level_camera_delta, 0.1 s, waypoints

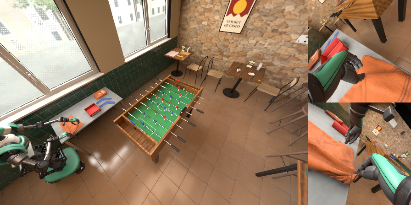R -1340 1398 667, 27 91 31, 59 -41 70, 0, tips 4 50 122, 18 49 125, 3 56 130, -12 47 122, -27 49 109. L -1318 1381 846, 0 100 -2, -86 -1 -51, 21, tips 15 -29 125, 21 -64 125, 4 -65 125, -13 -65 121, -28 -68 110. Base. Camera 1436, -4 74 67, 100 6 0

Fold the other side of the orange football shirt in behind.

R500500500t512517494i501487495m502484492r500500500l500500500 L516528497500500499499t500500500i500500500m499500500r500500500l500500500 B500500500
